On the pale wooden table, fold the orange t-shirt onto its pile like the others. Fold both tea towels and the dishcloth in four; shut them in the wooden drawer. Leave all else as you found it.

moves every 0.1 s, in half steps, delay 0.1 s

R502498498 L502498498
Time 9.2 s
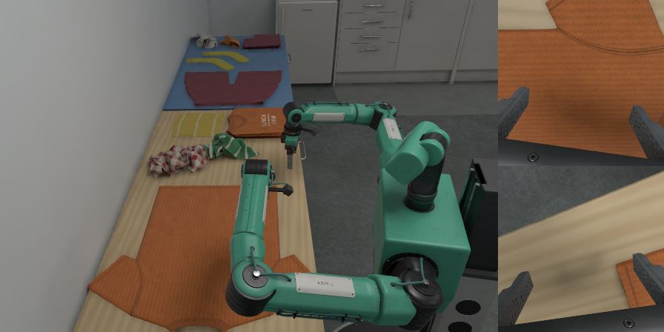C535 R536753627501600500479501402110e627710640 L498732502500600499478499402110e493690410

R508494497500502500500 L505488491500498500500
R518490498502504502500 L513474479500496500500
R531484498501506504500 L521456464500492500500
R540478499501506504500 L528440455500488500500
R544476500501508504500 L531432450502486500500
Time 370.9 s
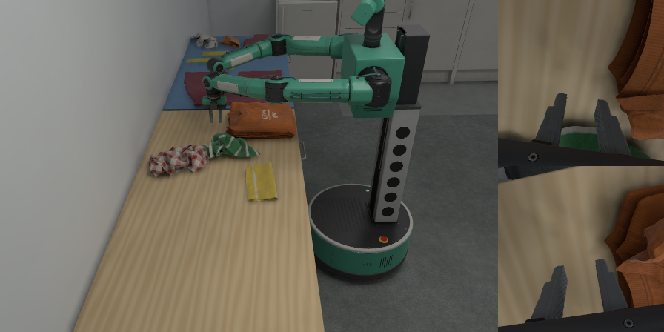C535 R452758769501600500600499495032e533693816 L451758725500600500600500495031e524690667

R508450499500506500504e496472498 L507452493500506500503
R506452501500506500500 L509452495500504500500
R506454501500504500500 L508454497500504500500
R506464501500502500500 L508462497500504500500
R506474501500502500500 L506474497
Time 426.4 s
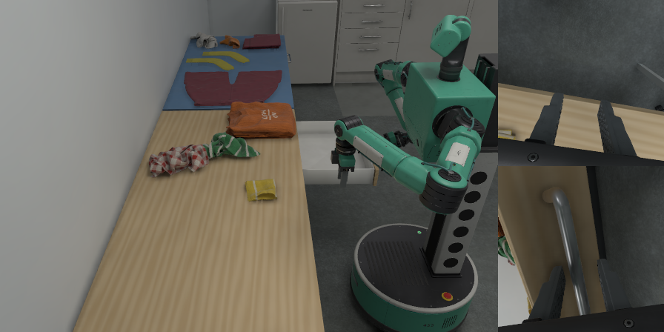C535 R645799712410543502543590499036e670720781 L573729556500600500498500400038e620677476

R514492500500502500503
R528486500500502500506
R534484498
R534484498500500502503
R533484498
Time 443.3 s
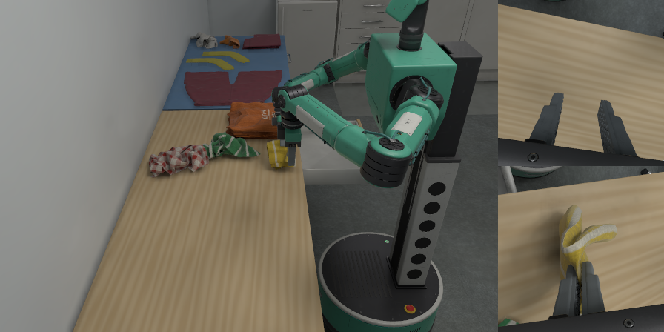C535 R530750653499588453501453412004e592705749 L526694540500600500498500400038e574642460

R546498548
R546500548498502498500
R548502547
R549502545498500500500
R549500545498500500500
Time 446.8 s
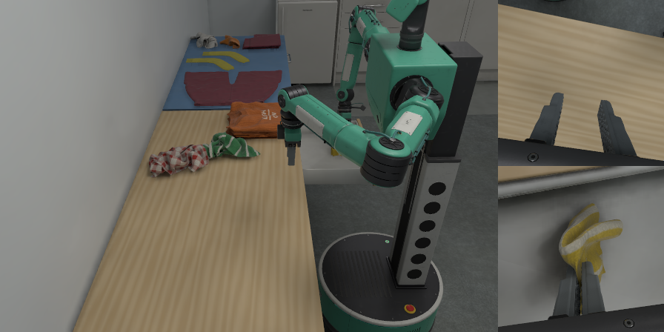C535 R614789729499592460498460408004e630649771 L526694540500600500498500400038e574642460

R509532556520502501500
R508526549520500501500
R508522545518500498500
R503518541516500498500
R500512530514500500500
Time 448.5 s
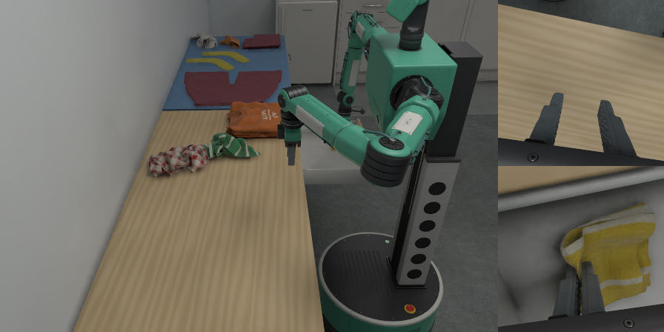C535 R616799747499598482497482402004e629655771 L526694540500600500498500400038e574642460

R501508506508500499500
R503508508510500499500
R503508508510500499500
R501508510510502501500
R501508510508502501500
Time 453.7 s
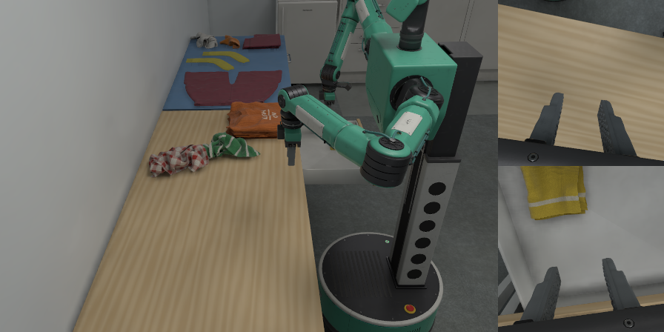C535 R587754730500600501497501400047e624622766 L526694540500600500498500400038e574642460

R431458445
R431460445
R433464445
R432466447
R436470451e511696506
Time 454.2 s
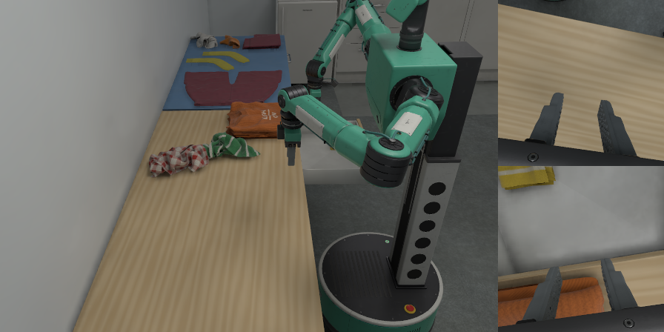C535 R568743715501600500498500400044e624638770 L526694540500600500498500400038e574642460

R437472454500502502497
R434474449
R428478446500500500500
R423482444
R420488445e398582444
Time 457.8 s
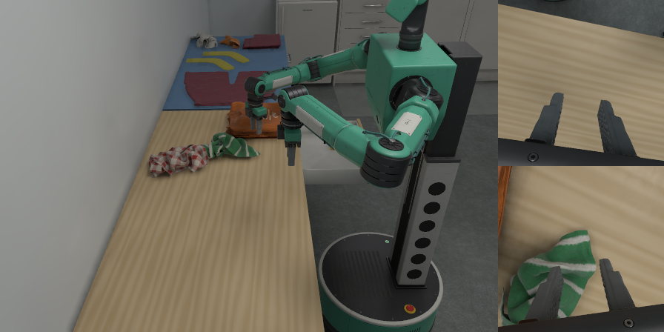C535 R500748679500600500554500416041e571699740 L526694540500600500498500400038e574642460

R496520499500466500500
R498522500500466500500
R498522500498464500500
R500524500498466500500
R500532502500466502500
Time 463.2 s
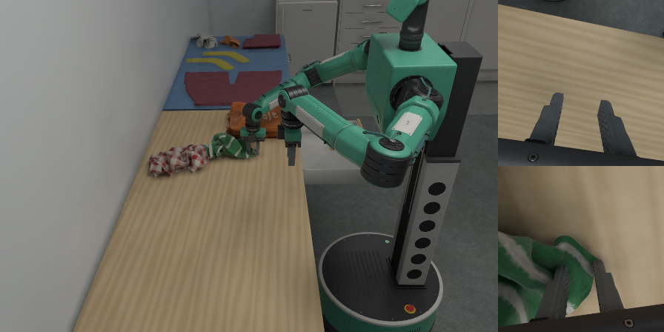C535 R497777679500600500599500484027e569704735 L526694540500600500498500400038e574642460

hold
R502506500
hold
R504506501500500500494
hold
hold
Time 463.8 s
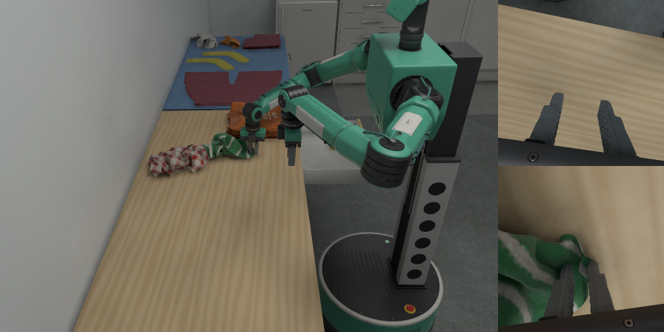C535 R497777679500600500599500484016e570704735 L526694540500600500498500400038e574642460

hold
R504504502500500500495
hold
R502506500
hold
R502506502500500500497
R502506502500500500497
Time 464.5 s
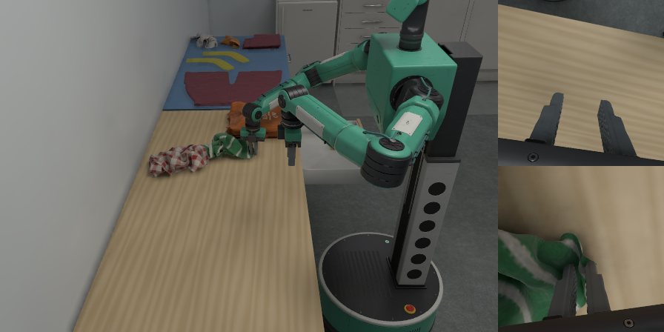C535 R497777679500600500599500484011e570704735 L526694540500600500498500400038e574642460

hold
hold
R504504502500500500495
hold
R502506500
hold
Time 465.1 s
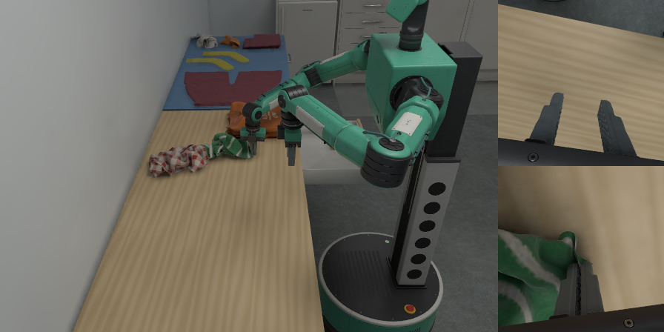C535 R497777679500600500599500484003e570704735 L526694540500600500498500400038e574642460

hold
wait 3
R504486501496500499500
R506466497492500501500
R509442493490498501500
R511426489490496501500
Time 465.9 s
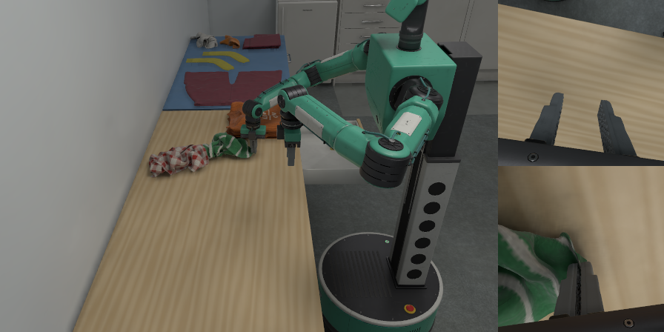C535 R498773679500600497599499484003e570703736 L526695540500600500498500400038e574642460

R510420487490498501500
R508420487490498501500
R508420487490498501500
R508420485490498501500
R509422481488496500500
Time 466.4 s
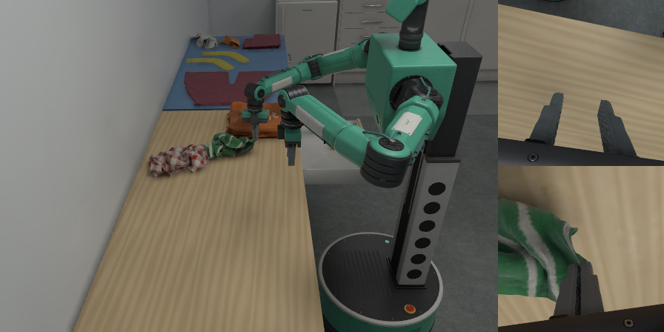C535 R499752675499599487599499486003e572697742 L526694540500600500498500400038e574642460

R507422477484496500500
R506422472482496500500
R504424470482496502500
R502426466484498502500e486482498
R503426464484498502500
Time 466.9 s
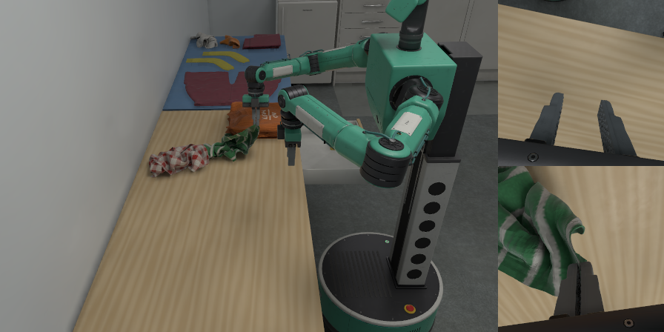C535 R500732668499596473599498489003e571693744 L526694540500600500498500400038e574642460

R503426464486496500500
R503426462486496500500
R503428462486498500500
R503428462486498502500
R503428462486498502500
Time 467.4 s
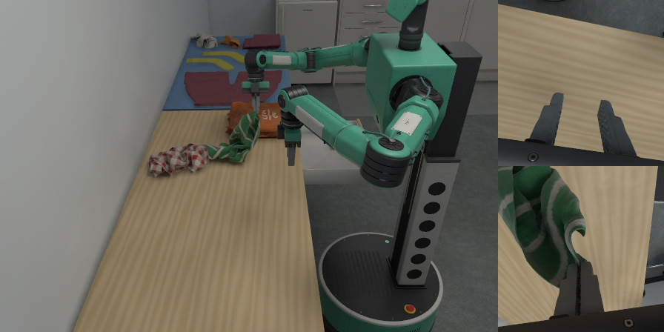C535 R500712658499592461600498491003e566689742 L526694540500600500498500400038e574642460

R501426460486498502500
R501426460486496500500
R503428462486496500500
R503428462486498502500
R503428462484498502500
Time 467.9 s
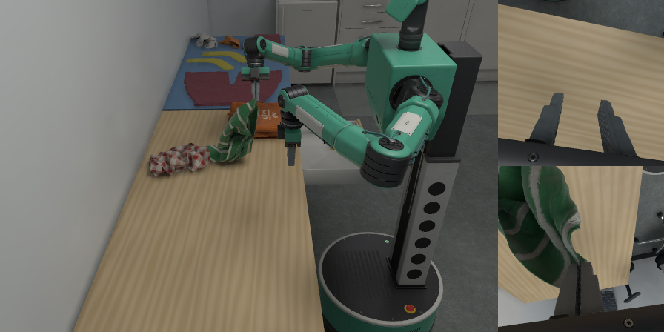C535 R500693647499586449600498494003e559685737 L526694540500600500498500400038e574642460

R503426460482498502500
R503426460484500502500
R503428460484500502500
R501428460484498502500e473480476
R501428460484498500500
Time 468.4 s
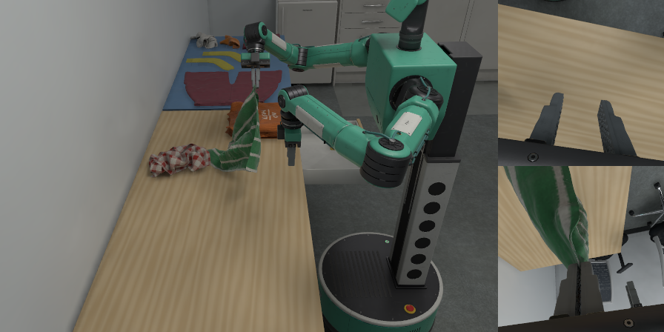C535 R500674636498577437600499495003e553682731 L526694540500600500498500400038e574642460

R501428460484498500500
R501428458484498502500
R501426458484500502500
R501430458484500502500
R503430458484498502500
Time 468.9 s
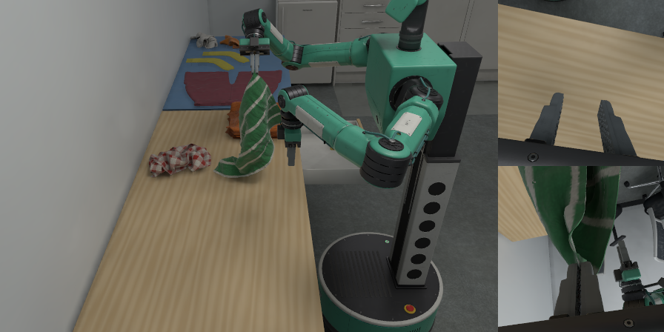C535 R499654625498567426600499496003e545676724 L526694540500600500498500400038e574642460

R501430458486498502500
R501432458486500502500
R502444466488500500500
R503460478490500501500
R503480492
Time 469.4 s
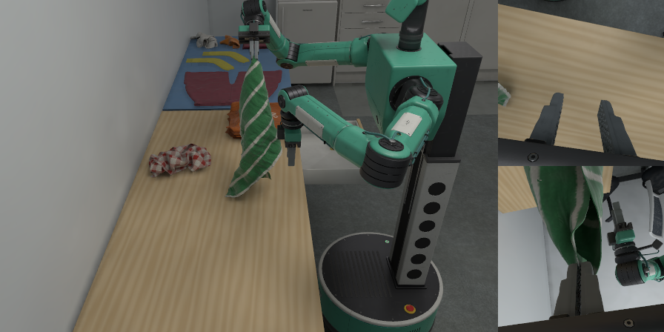C535 R499638614498558419600500497003e539671715 L526694540500600500498500400038e574642460

R502492500
hold
hold
hold
hold
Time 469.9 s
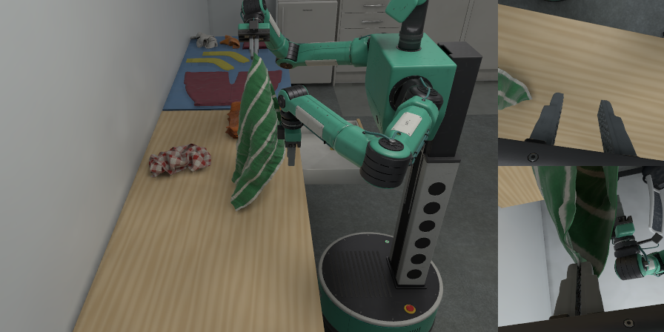C535 R499636613497557418600500497003e538670713 L526694540500600500498500400038e574642460

R504500502
hold
R506498503
hold
R504498502
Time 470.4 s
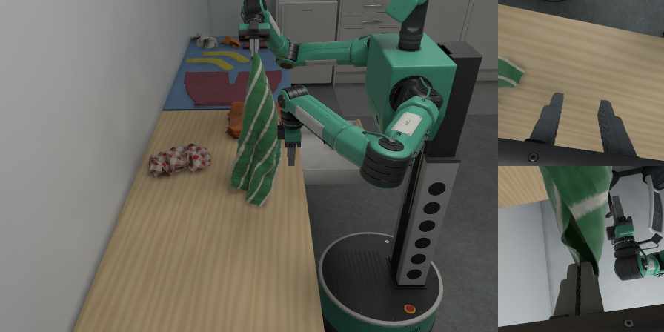C535 R499637614497557418600500497003e538670713 L526694540500600500498500400038e574642460

hold
hold
hold
hold
hold
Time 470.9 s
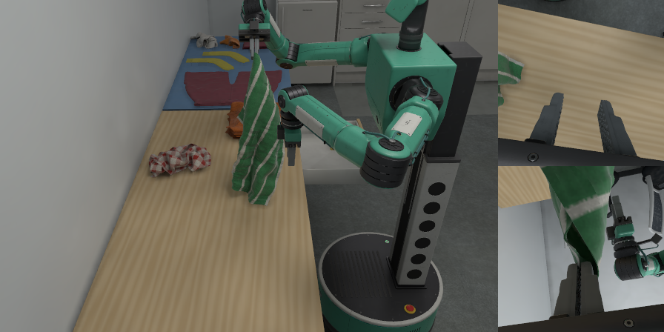C535 R499637614497557418600500497003e538670714 L526694540500600500498500400038e574642460

hold
hold
hold
hold
hold
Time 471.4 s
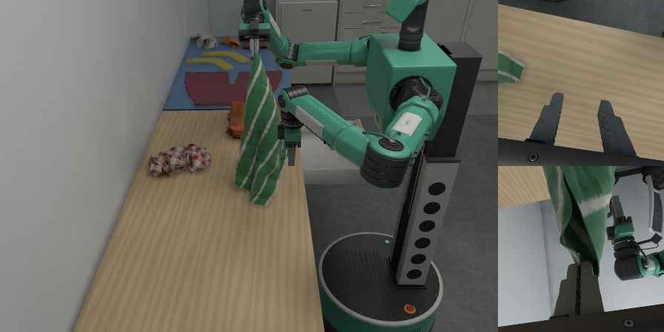C535 R499637614497557418600500497003e538670714 L526694540500600500498500400038e574642460

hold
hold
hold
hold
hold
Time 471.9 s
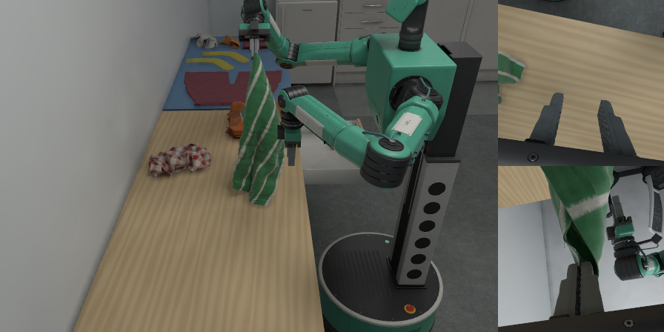C535 R499637614497557418600500497003e538670714 L526694540500600500498500400038e574642460

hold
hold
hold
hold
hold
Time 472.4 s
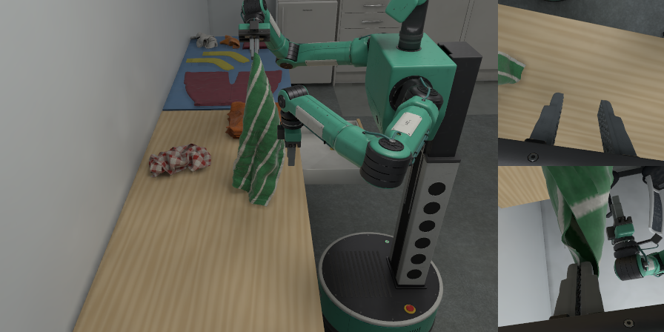C535 R499637614497557418600500497003e538670714 L526694540500600500498500400038e574642460

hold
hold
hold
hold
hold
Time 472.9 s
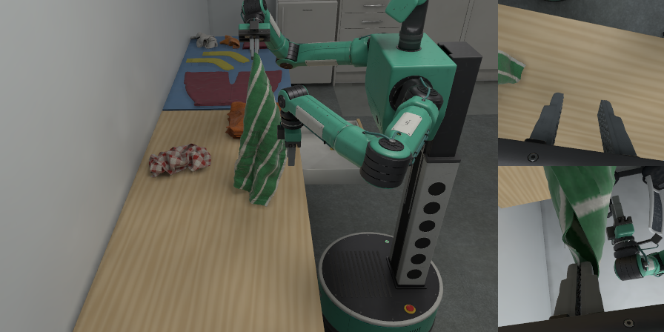C535 R499637614497557418600500497003e538670714 L526694540500600500498500400038e574642460

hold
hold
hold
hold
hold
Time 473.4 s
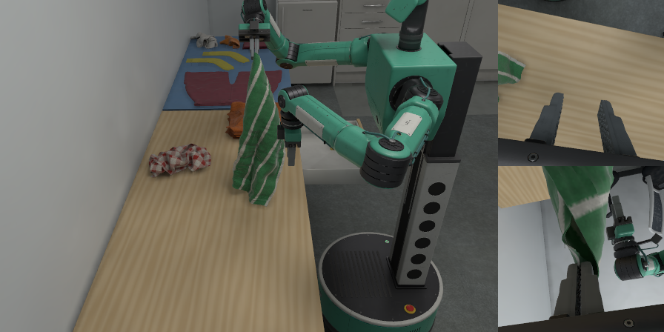C535 R499637614497557418600500497003e538670714 L526694540500600500498500400038e574642460

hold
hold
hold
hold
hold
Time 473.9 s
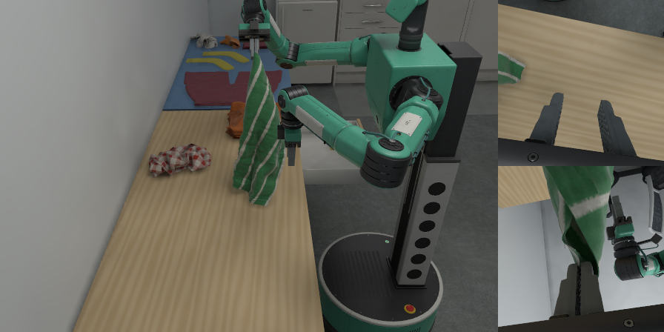C535 R499637614497557418600500497003e538670714 L526694540500600500498500400038e574642460

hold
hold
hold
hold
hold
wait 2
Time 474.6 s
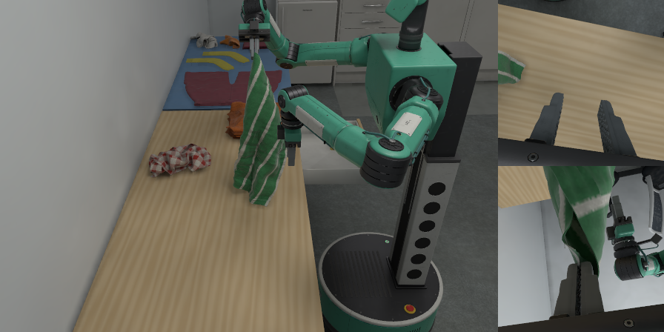C535 R499637614497557418600500497003e538670714 L526694540500600500498500400038e574642460

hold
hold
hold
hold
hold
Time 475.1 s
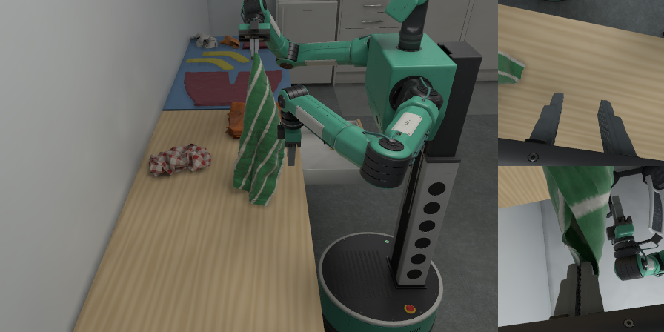C535 R499637614497557418600500497003e538670714 L526694540500600500498500400038e574642460

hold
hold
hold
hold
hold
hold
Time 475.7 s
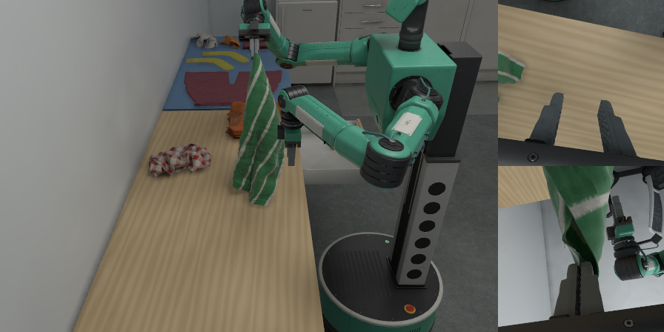C535 R499637614497557418600500497003e538670714 L526694540500600500498500400038e574642460

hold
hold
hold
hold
R498494502502502502500 L500498502504494501500
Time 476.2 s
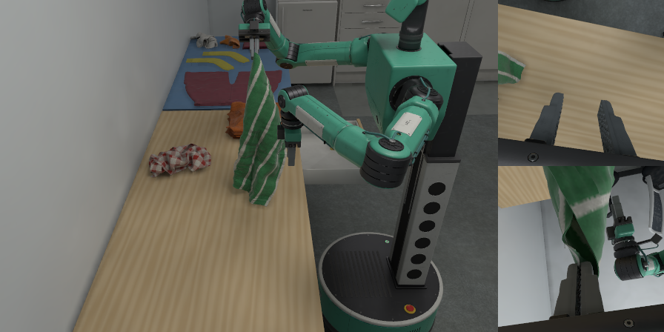C535 R499637614497557418600500497003e538670714 L526694540500600500498500400038e574642460

R494490501503504504500 L498498500508486503503
R490486501505506509500 L496498499509478505500
R486484500507508511500 L494498499513472506500
R484484500509510511500 L494498501515470506500
R484484500509510511500 L494500501516470504500
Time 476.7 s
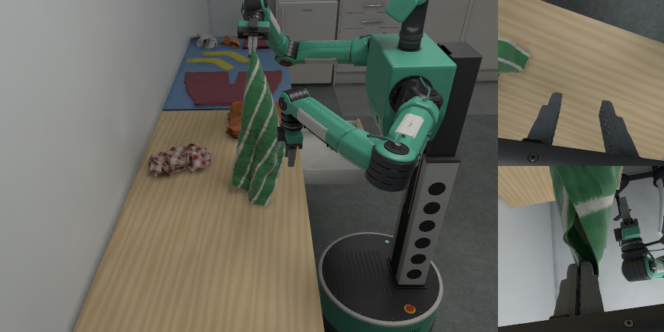C535 R496634613491560420600506493003e537666713 L525695540496600507513508401041e578644458

R486484500509510511500 L494500501514470504500
R486484502509510511500 L494500501513470506500
R484484502509510511500 L494498503515470506500
R486484500507510511500 L494498503515470506500
R486484500507510511500 L494498503513472506500
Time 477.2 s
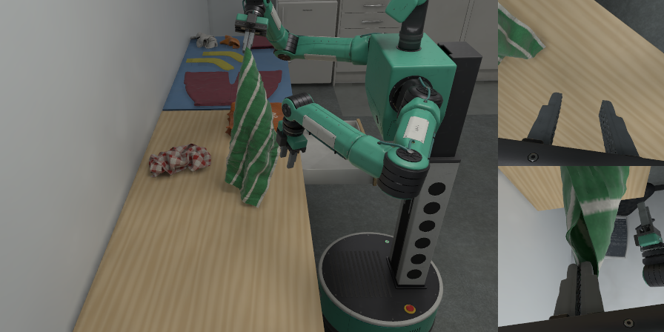C535 R491631613478565427597516484003e536659712 L523695540488598519540522411041e584646454

R486486500509510511500 L494500503513472506500
R486488502509510511500 L494500503515470506500
R486486500508510513500 L494498501515470506500
R488488500508510513500 L494498503515470506500e517498496
R488488500507510511500 L494498503513470506503
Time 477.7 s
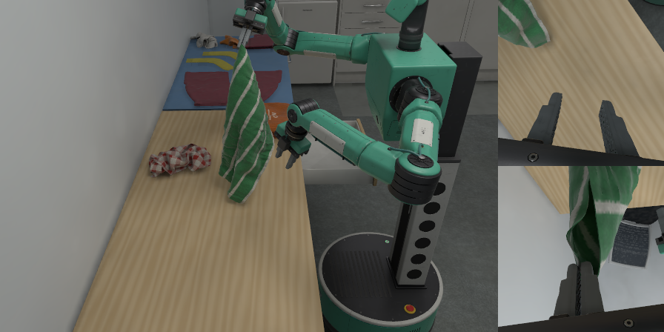C535 R486627613465567435593528478003e535653711 L520695540477594527561535429041e590649452

R488490500507508511500 L494498503513470506500
R488490500509510511500 L494498503515470506500
R488490500509510511500 L494498503515472506500
R488490500509510511500 L496500503515472506500
R490492501509510511500 L496500503516472504500
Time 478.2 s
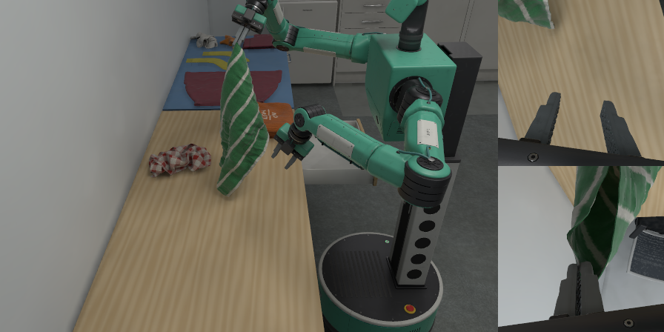C535 R482625612452567444588539472003e535648709 L518695540464588531575547454044e595649450

R490494501509510509500 L495498505518474500500
R490496501511512509500 L497498506523478497500
R490496501513512508500 L499500508525480495500
R490494499513512508500 L499500508527482493500
R490494499513512508500 L499498508529484494500
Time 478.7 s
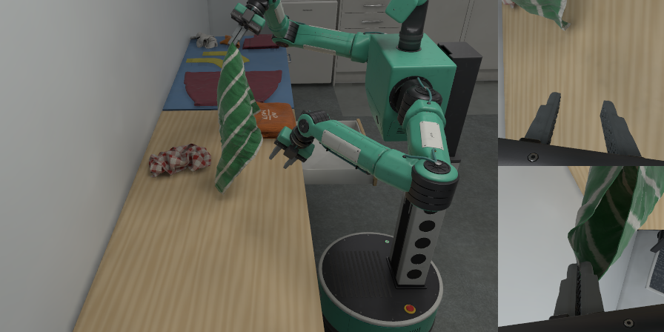C535 R479624612442568456581549468003e534643706 L516696541457582538583552482044e599651449

R492494501513512508500 L499498508529482494500
R492496503515512506500 L499498510527482493503
R492494501515512506500 L499500510527484493500
R492496501513512508500 L498500512527484493500
R492494499513512508500 L499500510527482493500
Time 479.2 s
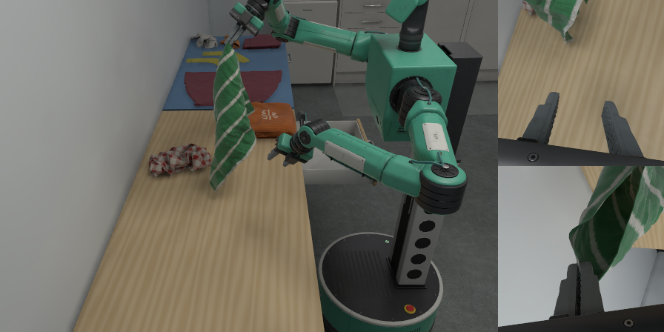C535 R475623611434569472575558467003e533636701 L515696543455573551588547509047e604653448

R494496499513512508500 L498498512527482493500
R494494499513512508500 L500498512529482494500
R492494501515512508500 L500498512529482494500
R492496499515512508500 L498498512527484493500
R494496499513512508500 L498500512527484493500
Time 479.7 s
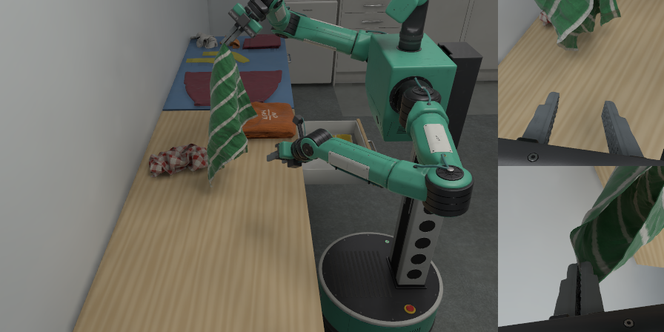C535 R472622610427567488567567467003e533630696 L514696546450562561587536535047e608654447

R494496501513512506500e501476478 L498500512527482493500
R494494499513510506500 L500498512527482493503
R496494499513510508500 L500498512527482493500
R496496498513512508500 L500500512527482493500
R494496499515512508500 L498500512527482493500
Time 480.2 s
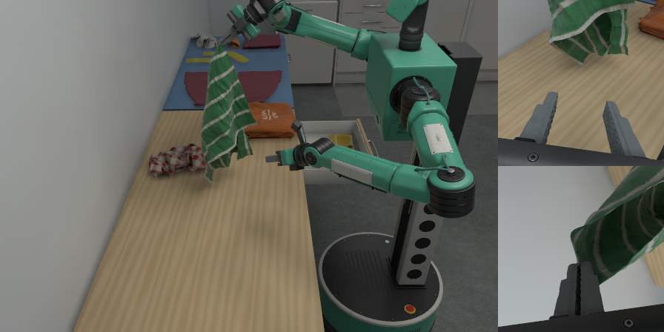C535 R470622609423563504559575470003e533624690 L513697548443549566581518556050e610654447

R494496499513512508500 L498500512527484493500
R498496500509510505500 L500500512521488495500
R500496500508506503500 L503498510514490498500
R502496500504502502500 L503498506508494499500
hold
